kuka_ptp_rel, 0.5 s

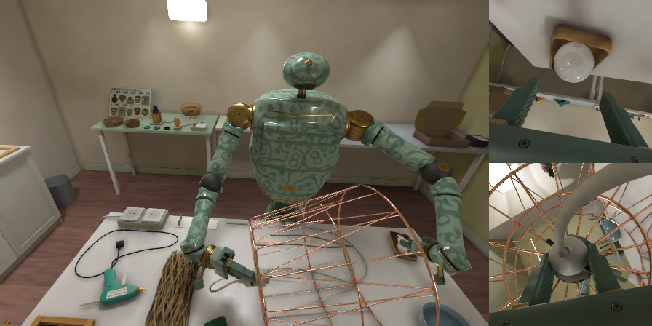R joints 33 19 -19 58 139 -75 30, 573 -129 164, 36 93 -1, -24 8 -97, 38. L joints 69 56 -101 67 -141 139 130, 294 488 89, -78 12 -61, -15 -99 0, 74. Torso joints 452. Base. Camera 988 -114 794, -86 -9 -51, -13 99 3

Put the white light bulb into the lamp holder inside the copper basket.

R: PTP_REL {A1 0.04, A2 0.20, A3 -0.08, A4 0.58, A5 -0.11, A6 0.26, A7 0.43}
R: GRIP(0.0)
L: PTP_REL {A1 -1.73, A2 -1.52, A3 -1.58, A4 -2.34, A5 3.21, A6 -4.23, A7 2.42}
SET_torso({t1 -2.7})
